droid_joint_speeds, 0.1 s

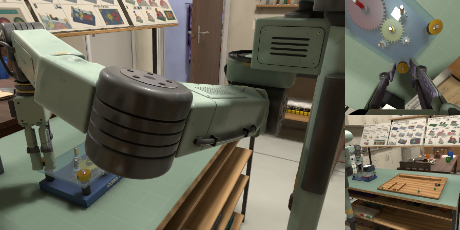R joints -87 102 79 110 75 96 118, 618 229 83, 0 0 -100, -61 79 0, 33. Torso joints 600. Base. Camera 127 559 384, 44 -82 -36, -88 -47 0

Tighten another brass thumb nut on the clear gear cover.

[-0.04, 0.29, 0.19, -0.03, -0.23, -0.26, -1.97, 0.72, -0.002, 0.000, 0.000, 0.00]
